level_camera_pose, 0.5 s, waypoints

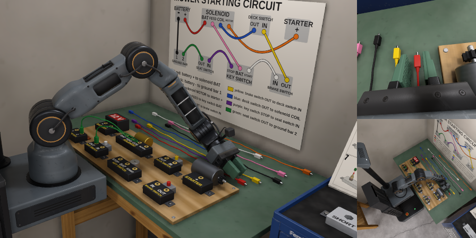R 216 561 1047, 61 48 -63, -72 -1 -70, 24. Base. Camera 1448, 2 35 94, 100 -4 0
R554640512561548437428499430024 B500500500

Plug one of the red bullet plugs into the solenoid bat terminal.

R555644510561549438429499430024
